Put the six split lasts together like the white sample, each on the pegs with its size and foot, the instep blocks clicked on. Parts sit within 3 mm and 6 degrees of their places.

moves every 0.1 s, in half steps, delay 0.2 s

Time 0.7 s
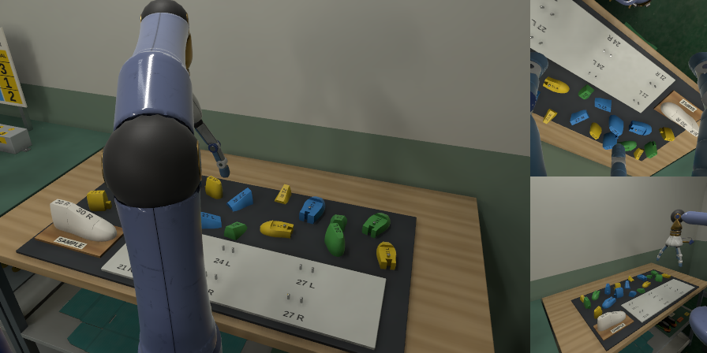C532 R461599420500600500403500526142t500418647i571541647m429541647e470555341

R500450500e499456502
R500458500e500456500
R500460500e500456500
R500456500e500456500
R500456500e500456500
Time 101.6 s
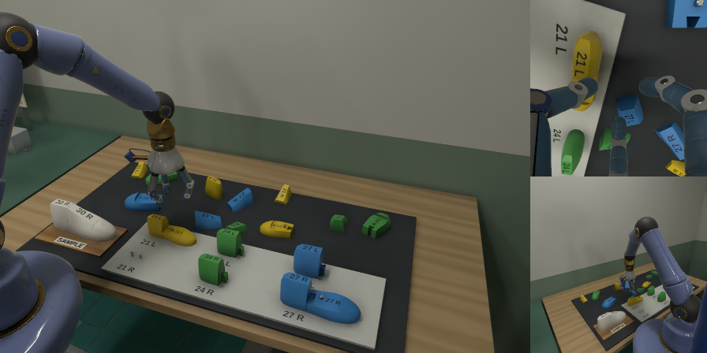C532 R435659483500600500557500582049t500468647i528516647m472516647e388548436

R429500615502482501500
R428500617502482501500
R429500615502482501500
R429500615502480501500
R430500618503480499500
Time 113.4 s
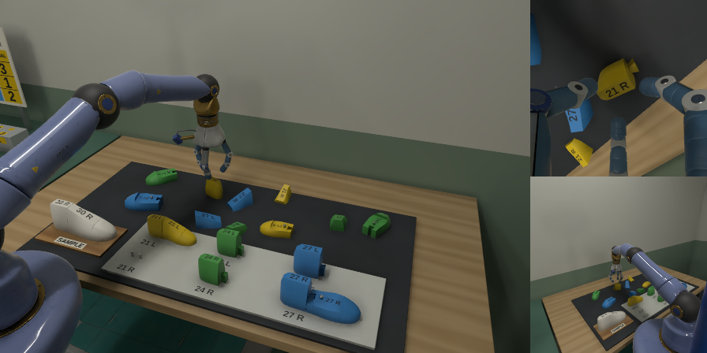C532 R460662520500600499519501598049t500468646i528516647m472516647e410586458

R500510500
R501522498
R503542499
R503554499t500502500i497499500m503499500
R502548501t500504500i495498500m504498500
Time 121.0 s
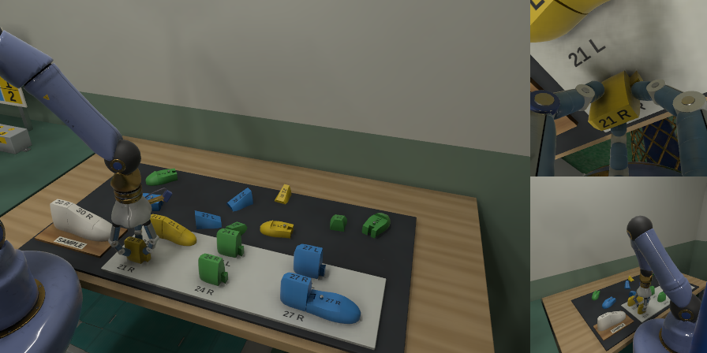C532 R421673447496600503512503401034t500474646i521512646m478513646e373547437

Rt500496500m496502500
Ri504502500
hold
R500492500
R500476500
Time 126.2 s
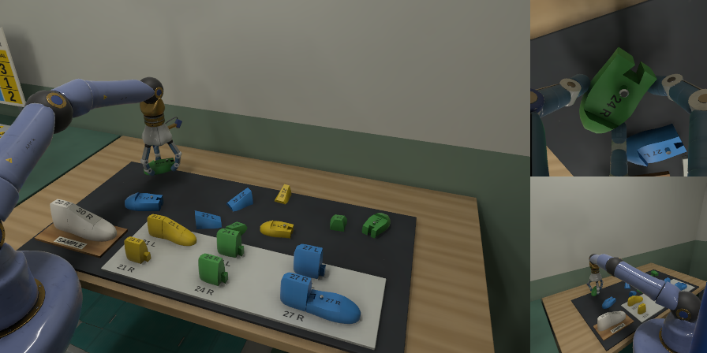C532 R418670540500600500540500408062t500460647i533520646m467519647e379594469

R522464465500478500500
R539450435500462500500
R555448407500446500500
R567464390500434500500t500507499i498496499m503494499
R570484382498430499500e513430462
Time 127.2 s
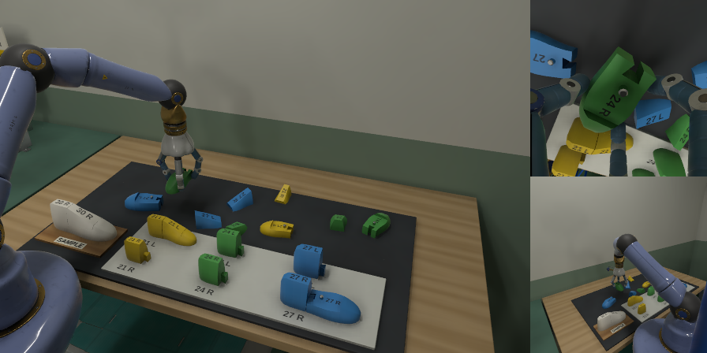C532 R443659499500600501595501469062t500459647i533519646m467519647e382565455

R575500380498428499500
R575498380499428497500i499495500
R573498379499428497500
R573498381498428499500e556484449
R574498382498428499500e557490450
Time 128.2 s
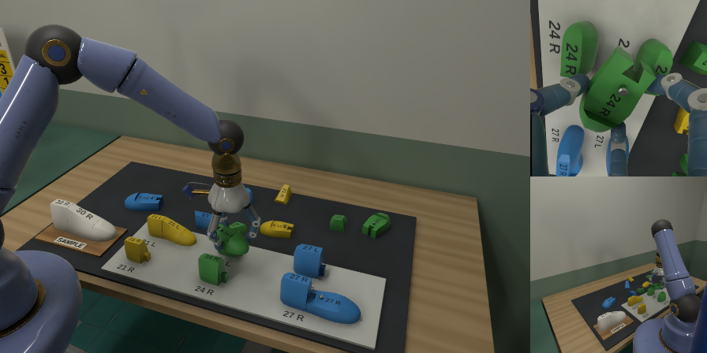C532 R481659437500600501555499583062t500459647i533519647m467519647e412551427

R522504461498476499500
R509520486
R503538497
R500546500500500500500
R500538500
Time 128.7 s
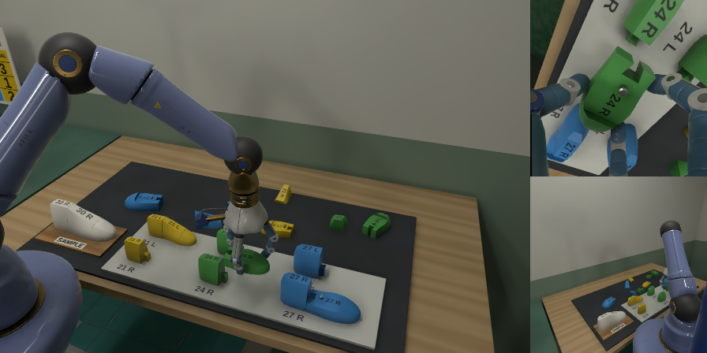C532 R488662424500600500531500595062t500459647i533519647m467519647e421553419

R500522500
hold
hold
hold
R493500502t500512497i494493498m506492498
R487502502498500499500t500514497i492492497m508491497
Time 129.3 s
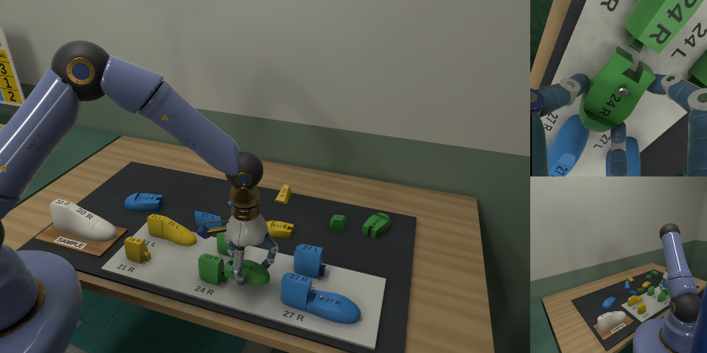C532 R489669424500600500531500595062t500459647i533519647m467519647e424556420

R484504503496500499500
R484504503t500512497m508491497
R489504502497502501500i494492498
R493504502
hold
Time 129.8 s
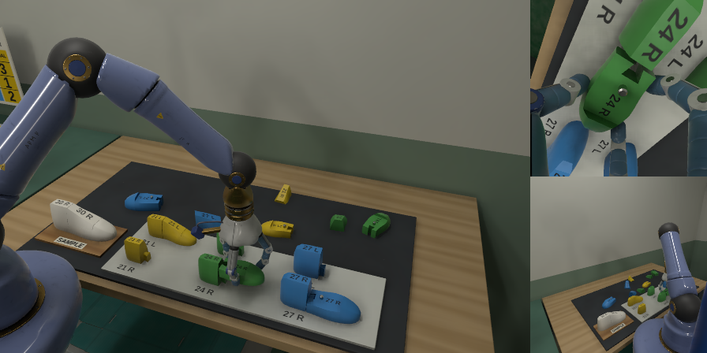C532 R485670425501600499531501595060t500459647i532518646m468518646e422555421

hold
hold
R500500500m507490497
R500502500498500499500
R501506498
R500510500
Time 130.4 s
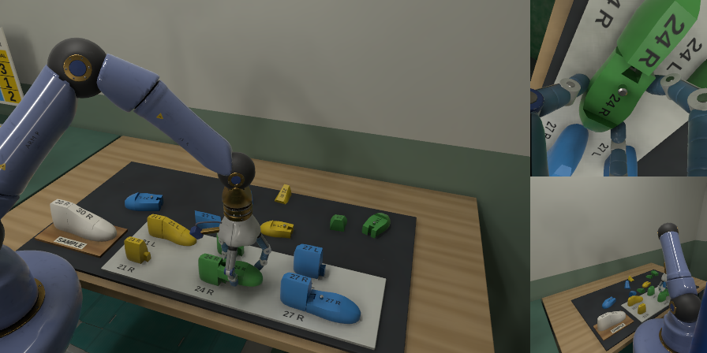C532 R485671425500600498532502595060t500459647i532518646m468518646e422555422

R500512500
R498514499
R498518499i495492498m506491497
R501520498
R501518498
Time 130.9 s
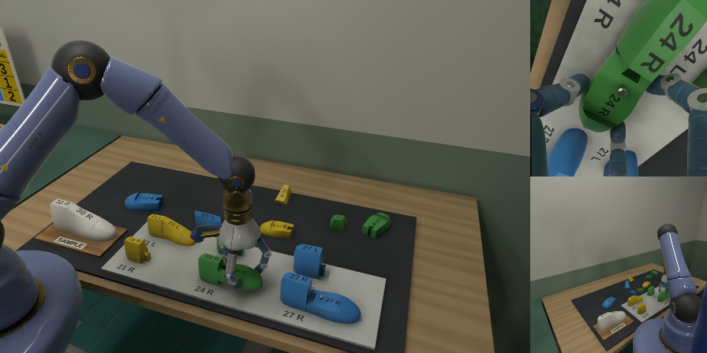C532 R485674425501600497532502595060t500459647i532518646m468518646e423557423

R500514500
R497508501
hold
hold
R500502500t500510498i497494499m505494499
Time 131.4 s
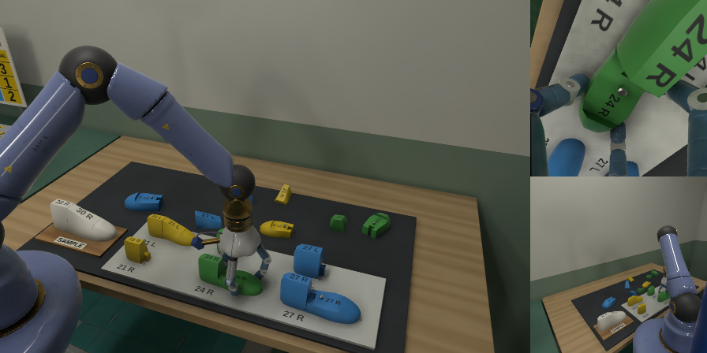C532 R485678425501600497532502595060t500459647i533518646m468518646e425559423

Rt500503500i499498500m502498500
Rt500499500i501500500m499500500
Rt500499500i501501500m499500500
Rt500498500i502501500m498501500
Rt500498500i503501500m498501500
Rt500495500i507503500m493503500
Ri506503500m493504500
Rt500499499m495503500
Ri502502500
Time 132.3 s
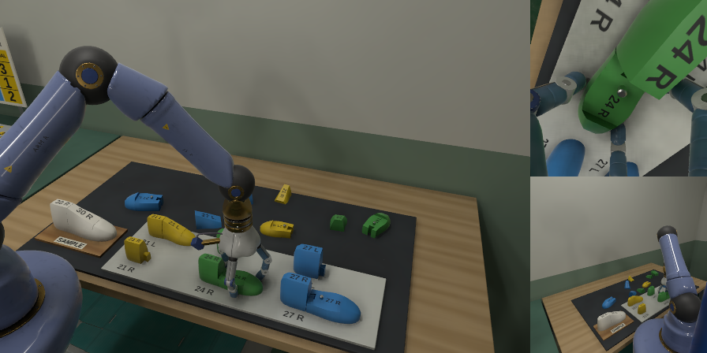C532 R485678425501600497532502595071t500454647i537521646m463520646e425559423

R500496500t500501500
R500486500
R499472502
R502448507500496500500
R507428515500488500500t500503500i498499501m502499501
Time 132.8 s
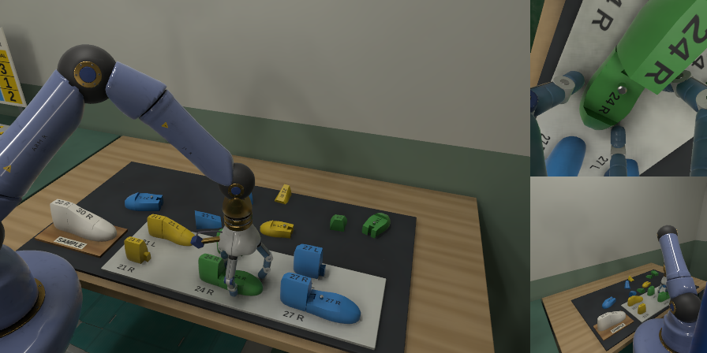C532 R485676425501600497532502595076t500453647i540523646m460523646e425558423

R519430536500474500500i496498500m504498500
R529446563500456500500t500502500i498499500m502499500e496506511
R542470588501438503500t500503500i496498500m504498500e516528522
R548488605501428503500t500501500i500500501m500501500
R553500611502424501500i501500500
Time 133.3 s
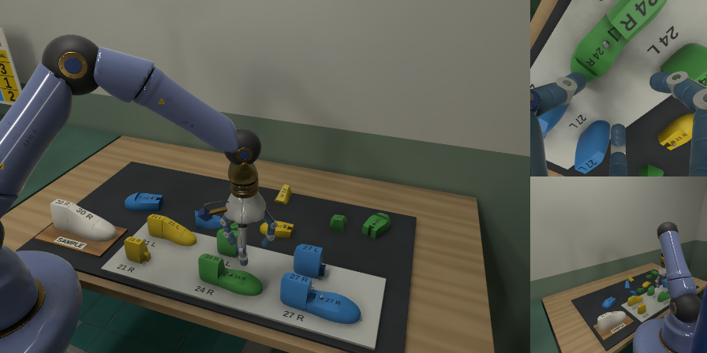C532 R489661435501600498508502600071t500456647i538522646m462521646e420554423

R553502611502422501500t500499500i501501500
R551502604502428501500
R546502594502436501500
R533510571504452501500
R519516543504470501500
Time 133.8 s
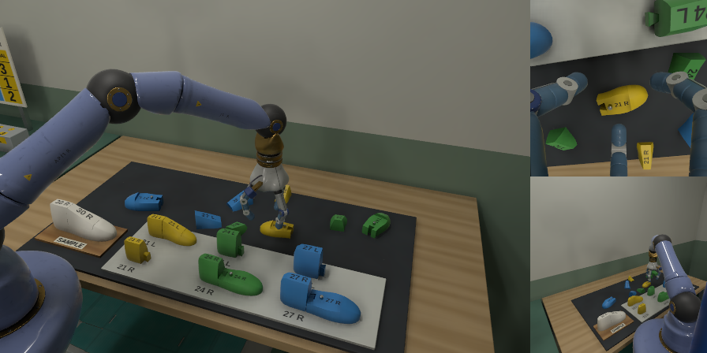C532 R503660463500600498444501583071t500456647i538522647m463522646e431571430

R510512520503486499500
hold
hold
hold
R503514499
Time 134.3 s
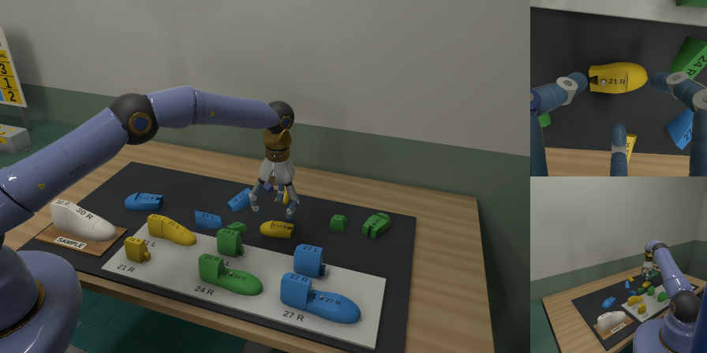C532 R506662471500600499429500571071t500456647i538522647m463522646e437583433

R502534501
R502560501
R500576500501498498500t500503500i498498500m502498500
R501568498t500505500i496497500m504497500
R501546498t500505500i496497500
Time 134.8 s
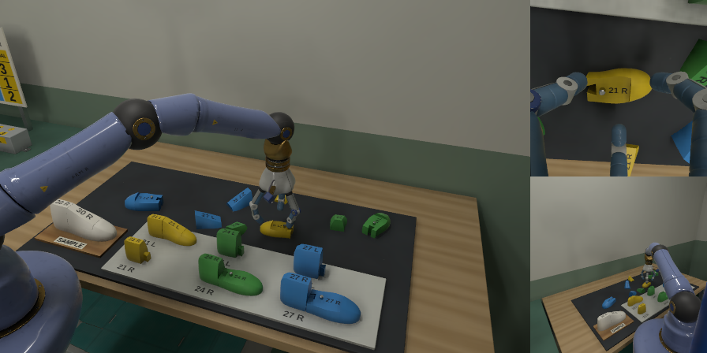C532 R507671471500600499429500571071t500456647i537522647m463522646e438586433

R500522500t500505500i495498500m504498500
Rt500505500i495498500m504498500
Rt500505500i495498500m504498500
Rt500501500i496497500m500501500
Rt500501500i499499500m501500500
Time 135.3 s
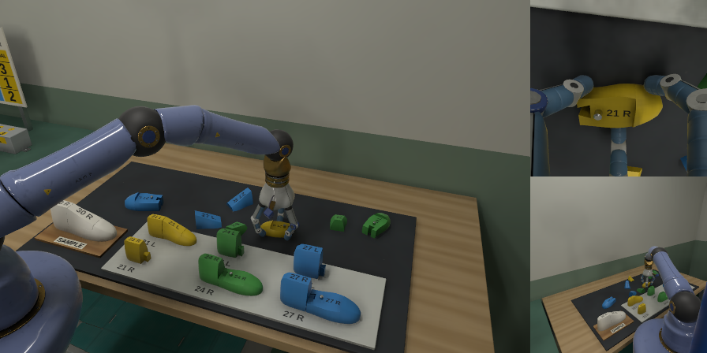C532 R507680471501600500429501570058t500463647i531519647m467519647e439590434

Rt500504499i495497499m505497499
Rt500507498i493496497m508495498
Rm508495498
Ri493497498m509495498
R500498500
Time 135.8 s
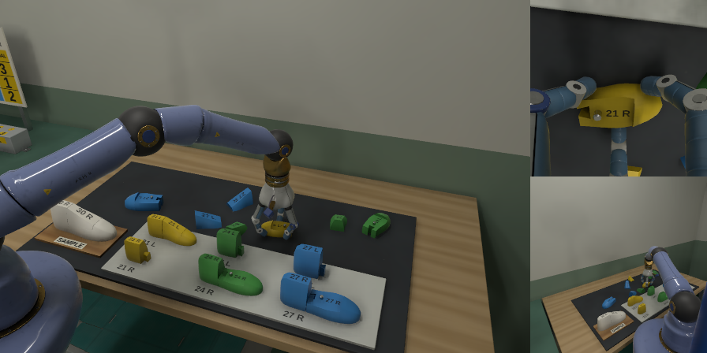C532 R507680471501600500429501570053t500467646i529516646m467519647e439590434

R500490500i493499499
R500480500
R500466500
R500456500
R500460500
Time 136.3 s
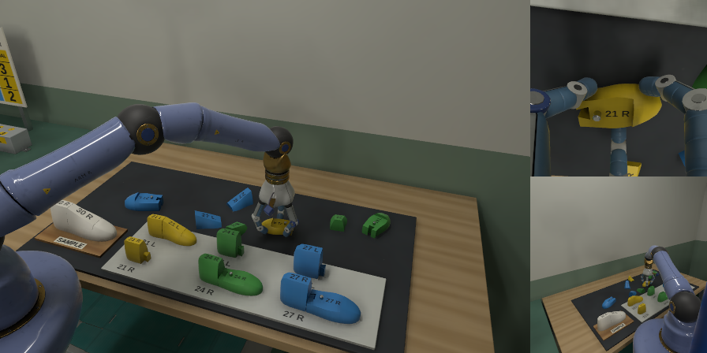C532 R507677471501600500429501570052t500467646i529515646m467519647e439589434

R501472498
R500486500
R500494500i493500498m509496498
hold
hold
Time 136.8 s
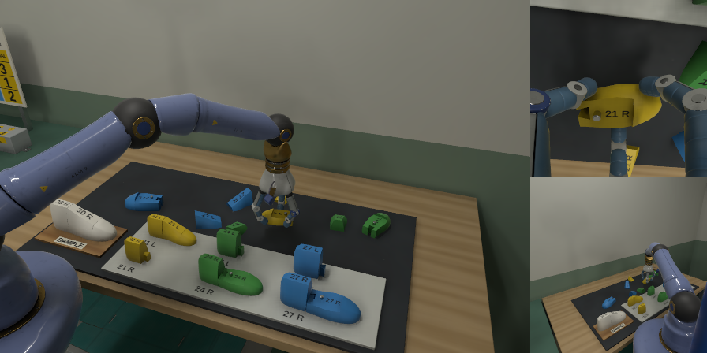C532 R507670471501600500429501570052t500467646i529515646m467519647e438585433

R491484495500512500500
R480466491500528500500
R459452484500552500500
R445448477502574501500e442418503
R435462473502588501500
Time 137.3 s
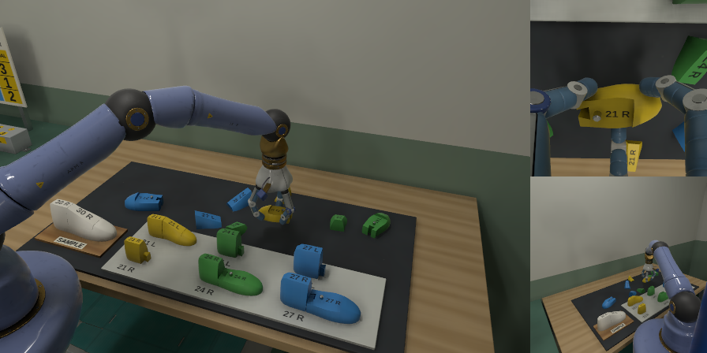C532 R504666470501600500439501579052t500467646i528516646m467519647e436581433

R432482470500592500500
R430496470499594502500
R430498470499594502500t500503500i493500499
R430500470500594500500
R430500470500594500500
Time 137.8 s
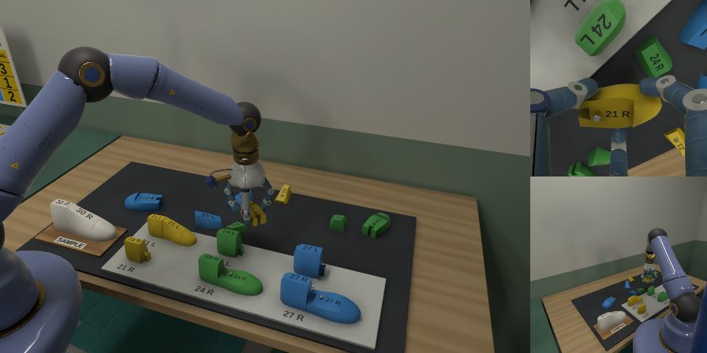C532 R487659462502600501515499599052t500468646i528516646m467519647e420562433

R430498470499594502500
R429498471497596501500
R431500472497596501500e439478511
R431500472499594502500e440480509
R432500470499592502500
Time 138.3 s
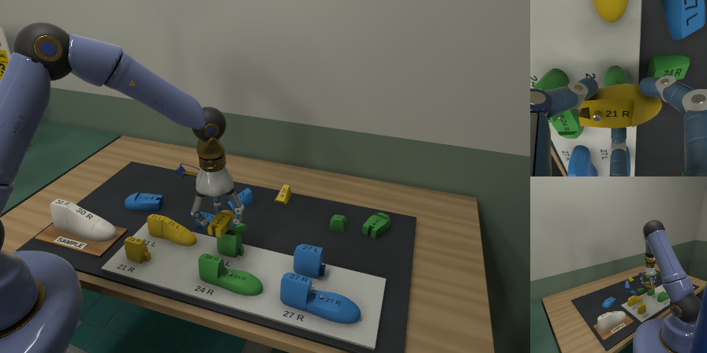C532 R469659455502600499585498552052t500468646i528516646m467519647e404552434

R432500470497592501500
R432502470497594501500
R431506472497594501500
R434526471497590501500
R439546475499582502500
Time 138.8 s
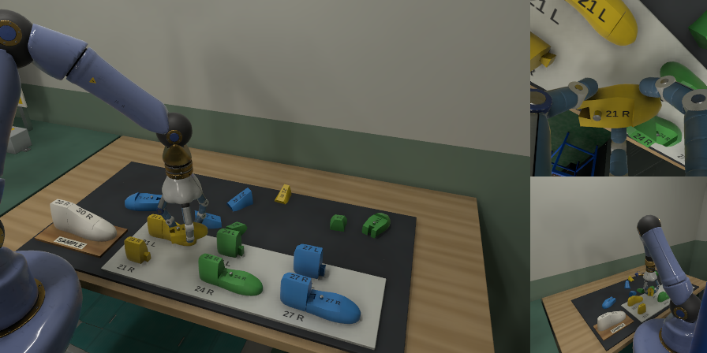C532 R451660447501600498595499470052t500468646i528516646m467519647e389546434

R454548480499562502500
R471538486498540499500e490516524
R486522493498520499500e494512517
Re497506508
hold
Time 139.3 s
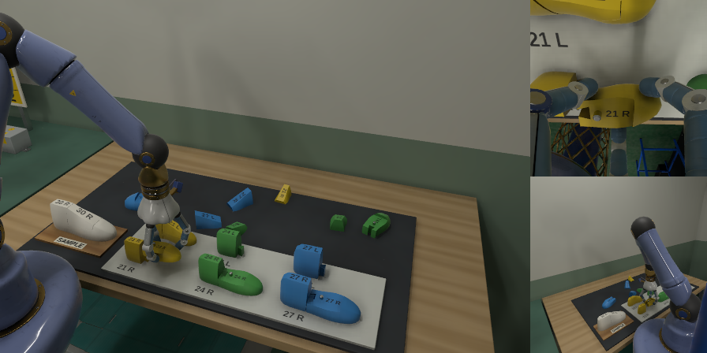C532 R438670442499600497564498423052t500468646i528516646m467519647e382548438

hold
R497500503t500503499i491499498m514494496
R492502506502498501500t500506498i488497496m518492494
R489504509t500507498i487497496
R489504509503498499500m517493495
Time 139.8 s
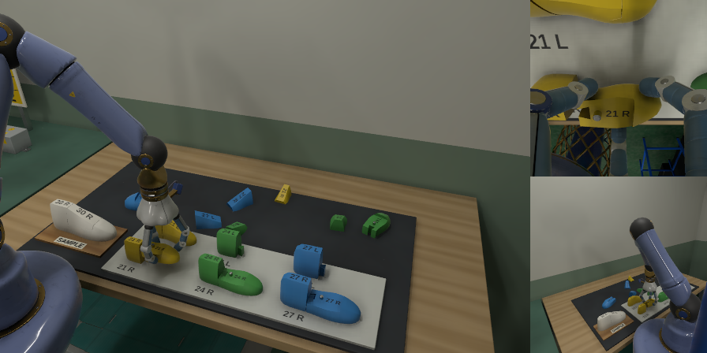C532 R438670442499600497563498423052t500468646i528516646m467519647e382549439

R491504508i487498496m516493495
R497504503
R500502500
Ri487499496
hold
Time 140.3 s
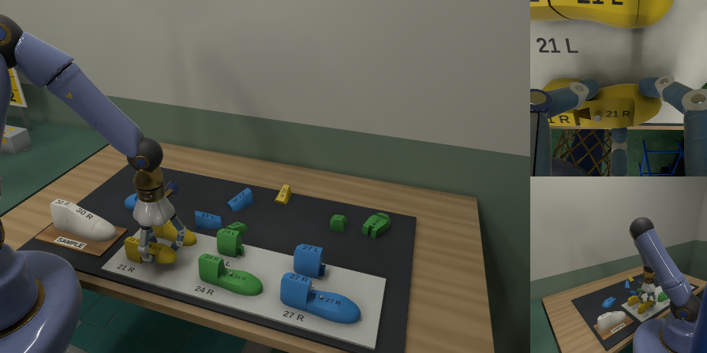C532 R436671444500600498564499423051t500469646i528515646m468520646e381548438

hold
R500500500
R500502500500502500500
R500506500
R500510500
R500512500
R498514499
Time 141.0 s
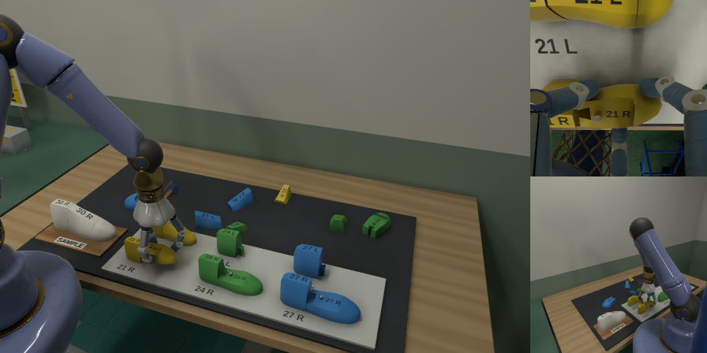C532 R436672444500600498564499423051t500469646i528516646m468520646e381549439

R498516499501502498500
R500516500t500505498
R501514498
R501512498
R500508500
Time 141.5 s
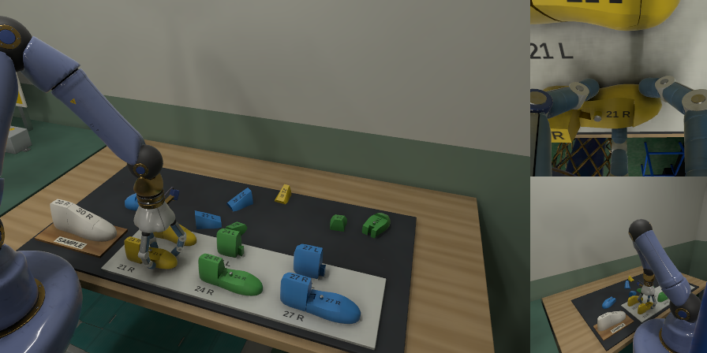C532 R435676444500600498563498422051t500469646i528516646m468520646e383550441

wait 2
Rt500502500i493500499m508496498
Rt500499500i500499500m501500500
Ri501500500m499500500
Rt500498500i502501500m499501500
Rt500498500i502502500m499501500
Rt500497500i502502500m498501500
Rt500491500i507505500m494503500
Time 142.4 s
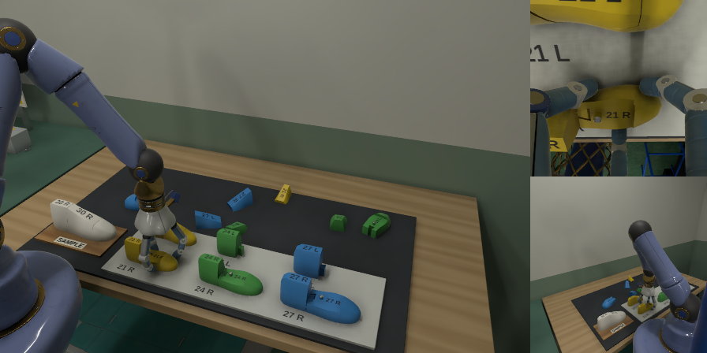C532 R436678444500600498563499422055t500467646i530516646m465521646e384551442

Rm495502500
Rm497501500
Rm501499500
R500492500t500499501m502498500
R500476500
R498454499
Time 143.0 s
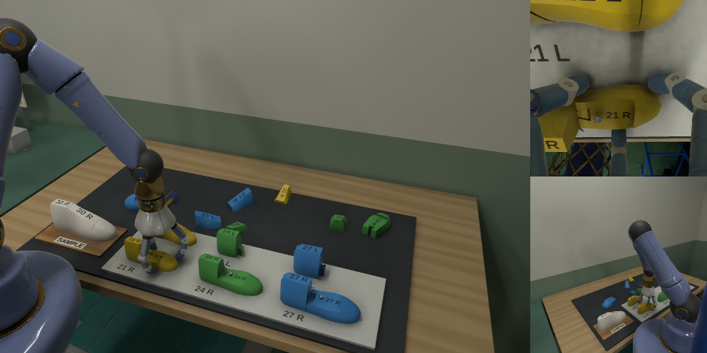C532 R436678444500600498563499422070t500458646i536521646m461523646e385551442

R497432501
R494430517499498502500
R486450542499496502500
R473474573500494500500t500494500i505503500m496503500
R460490603500492500500t500491500i508504500m493504500
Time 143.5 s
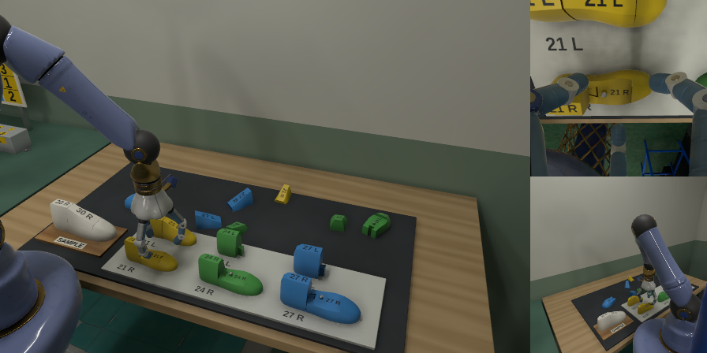C532 R435665445500600499563499423069t500458647i537521646m463521647e378545435

R454498622500490500500e456532542
R451500629500490500500e457538544
R449500630502490501500e464540543
R449500629504490501500
R450500627504490501500
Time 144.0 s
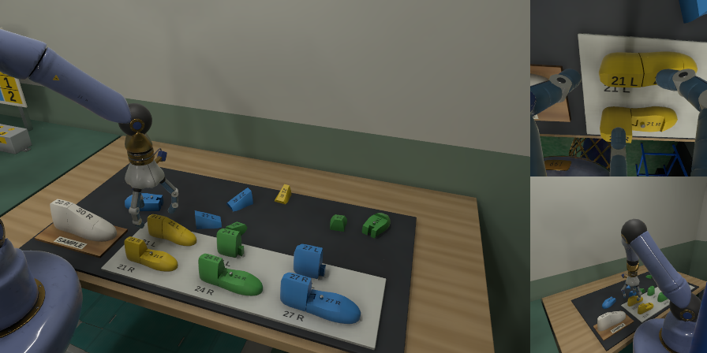C532 R425662471501600498569498427084t500449647i544525646m456525647e367551441

R452500621502490501500
R461502601502492501500
R474502569504494501500
R486502540
hold
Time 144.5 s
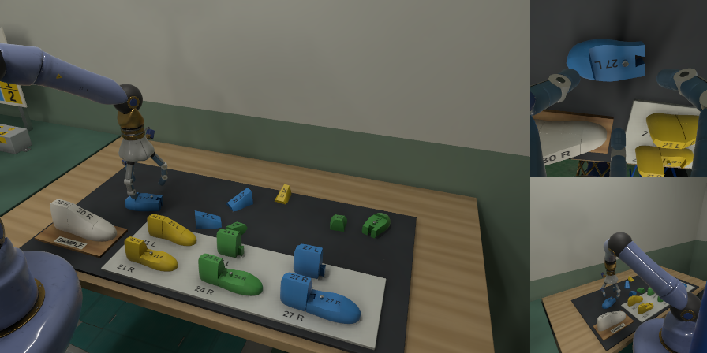C532 R413662502501600498575498434085t500449647i544525646m456525646e361562452

hold
hold
R502514501
R502534501
R501560503
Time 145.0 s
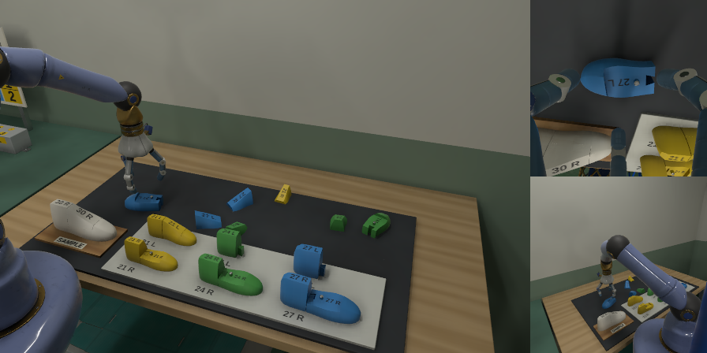C532 R411662507500600500576500435085t500449647i544525646m456525646e361564453

R501576503t500503500i497499500m503499500
R501566503t500505500i495498500m505498500
R502546501e500526517
R501522498t500505500i496497500m504497500
R500508500t500505500i496497500m504497500
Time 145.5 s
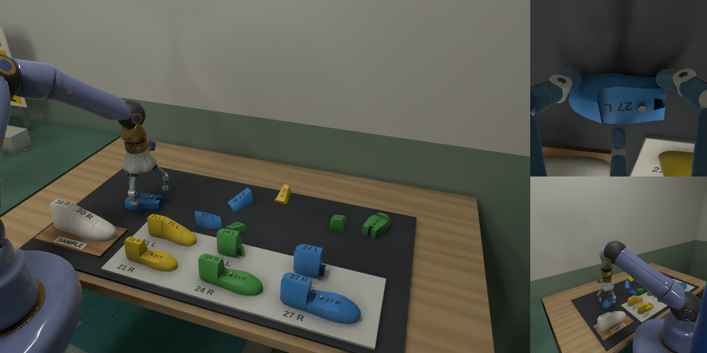C532 R412677508500600499576500435081t500451647i542524646m458524646e363571459

R500500500t500505500i500500501m500499500
Rt500505500
Rt500501500i499500500m501500500
Rt500503499i494497499m506497499
Rt500505499i491495499m509495499
Ri492496499
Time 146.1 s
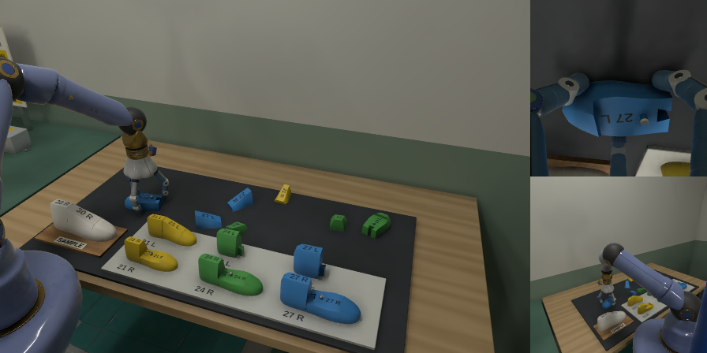C532 R412680508500600500576500435073t500458647i540522647m460523647e363573460

Rt500506499m509494499
R500498500i494499499
R500488500m508495499
R500474500
R500454500i494500499m508494499
R501442498
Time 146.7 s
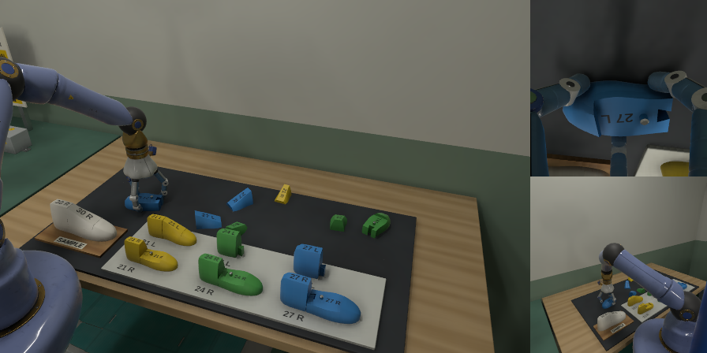C532 R412679508500600500576500435069t500459646i537520646m461523647e363572459

R500448500
R500464500
R500482500
hold
hold
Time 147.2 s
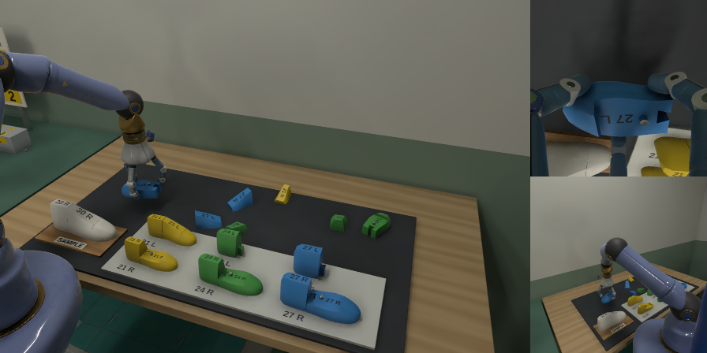C532 R412667508500600500576500435069t500460646i536521646m460523647e362566456

hold
B500499500
B500493500
B500485500
Ri495501499 B500477500
B500470500
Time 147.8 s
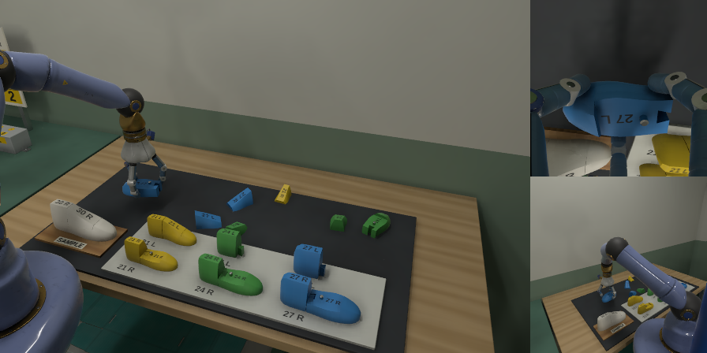C532 R413667507500600500576500435069t500460646i536521646m460523647e363566455

B501462500
B501455500
B500450500
B500445500
B501441500
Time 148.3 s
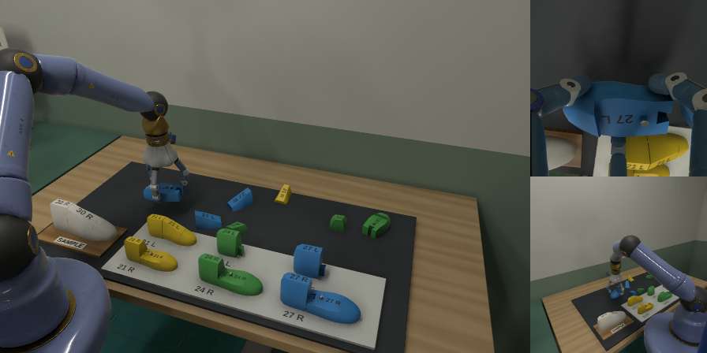C532 R431667501500600500576500435069t500460646i536521646m460523647e379566449

B501438500
B501436500
B500435500
B500436500
B501438500
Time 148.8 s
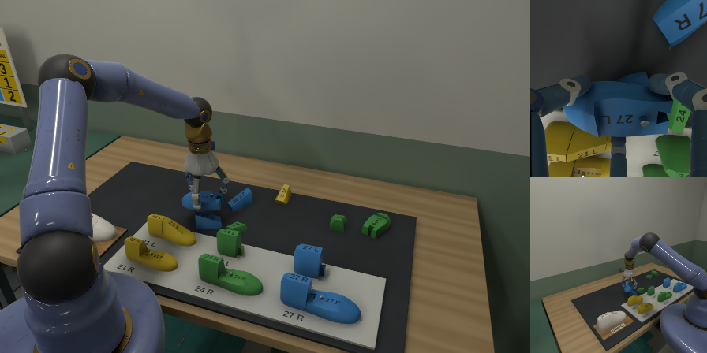C532 R461667490500600500576500435069t500460646i536521646m460523647e408566438

B501440500
B501443500
B500447500
B500452500
B500459500
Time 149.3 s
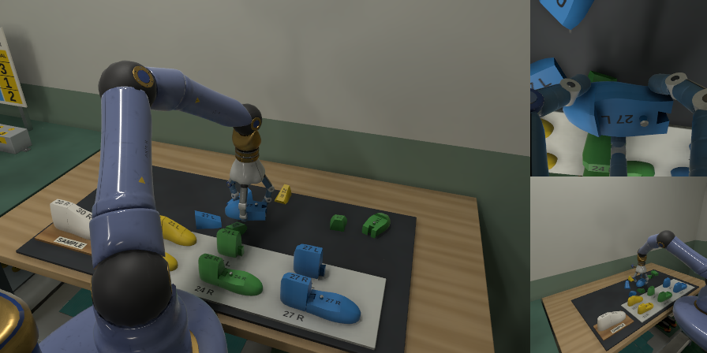C532 R491667479500600500576500435069t500460646i536521646m460523647e438566427

B501465500
B501472500
B500481500
B500489500
hold
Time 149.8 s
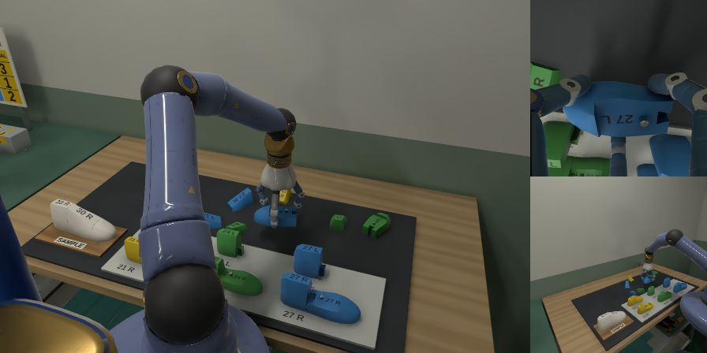C532 R509667472500600500576500435069t500460646i536521646m460523647e458566420

hold
hold
hold
hold
hold
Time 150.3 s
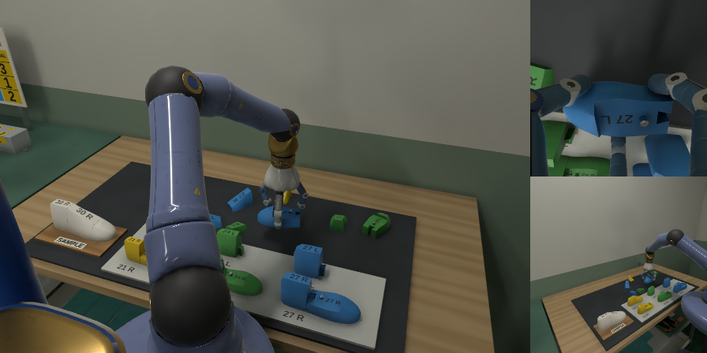C532 R510667472500600500576500435069t500460646i536521646m460523647e461566419

R504484493500488500500t500504499i496500500m509494498
R512468483500472500500
R523456470500448500500
R531454460498428499500
R536468451498414499500
R537488447498410499500
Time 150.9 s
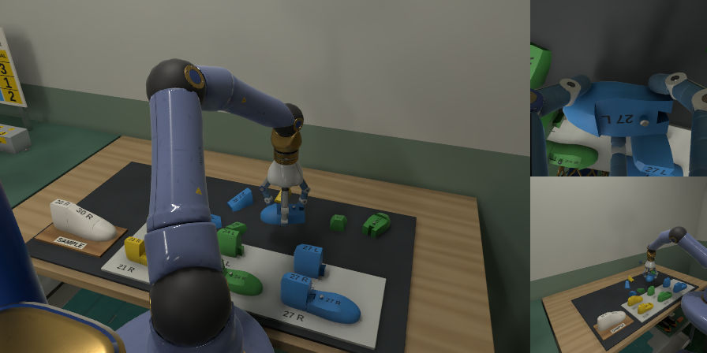C532 R513661468500600500587500451069t500460646i536521646m460523647e463561416

R539498448498408499500
R539498448498408499500
R539498448498406499500
R537498447498406499500e535478472
R539498448498406499500
